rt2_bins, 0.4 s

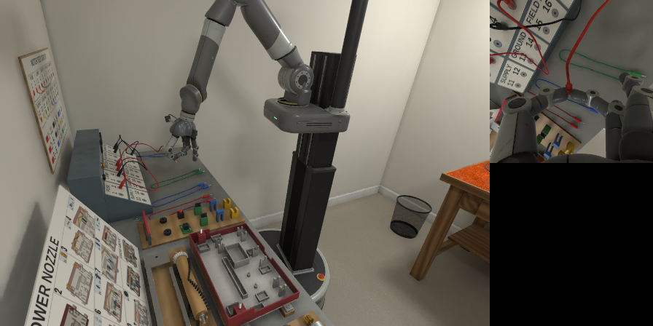R 562 -4 146, 29 -2 -96, -70 -69 -20, 3, tips 0 -17 161, 30 94 176, 0 9 162, -30 95 176. Base. Camera 566 1036 609, -26 -87 -43, -96 26 6

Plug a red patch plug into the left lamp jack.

0 122 124 101 158 178 132 255 128 127 128 128 128 128 128 128 128 128 128 128 128 128 128
